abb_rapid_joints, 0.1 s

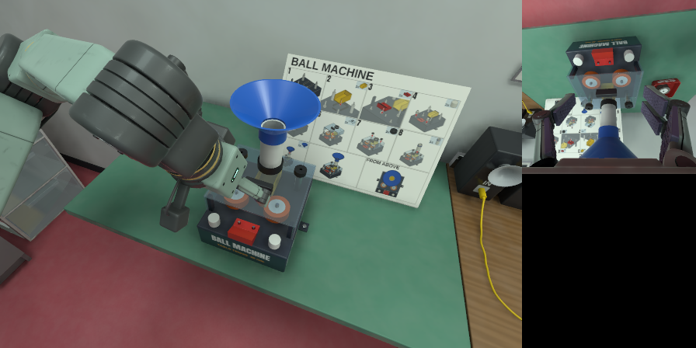R joints 9 113 60 118 82 109 81, 402 -392 220, 39 -23 -89, 51 86 0, 103. Torso joints 544. Base. Camera 131 -409 556, 66 -7 -75, -8 -100 3
MoveAbsJ [8.9,113.0,59.8,118.2,82.2,109.2,80.6], vmax, fine, tool0;
g_MoveTo 103.0;
Set_torso [543.7];
Set_base [0.0,0.0,0.0];

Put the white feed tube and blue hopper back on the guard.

MoveAbsJ [8.2,114.4,60.1,117.6,79.7,107.8,80.8], vmax, fine, tool0;
g_MoveTo 119.9;
Set_base [0.0,0.1,0.0];
